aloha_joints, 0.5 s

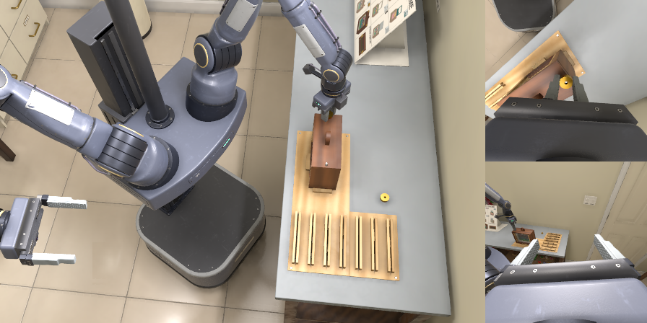R joints -7 -36 -57 98 35 88 78, 229 -433 1313, 78 59 -21, 62 -77 16, 110. L joints -17 25 -36 116 -8 37 -20, 386 301 962, 0 0 -100, 17 98 0, 24. Torso joints 580. Base. Camera 731 -474 2169, -33 36 -87, 80 60 -6
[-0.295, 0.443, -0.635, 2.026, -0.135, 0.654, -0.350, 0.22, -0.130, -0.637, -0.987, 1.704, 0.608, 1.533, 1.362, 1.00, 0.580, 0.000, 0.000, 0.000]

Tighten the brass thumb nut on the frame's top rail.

[-0.063, 0.393, -0.346, 2.026, -0.338, 0.677, -1.253, 0.00, -0.129, -0.637, -0.987, 1.704, 0.608, 1.533, 1.362, 1.00, 0.580, 0.000, 0.000, 0.000]
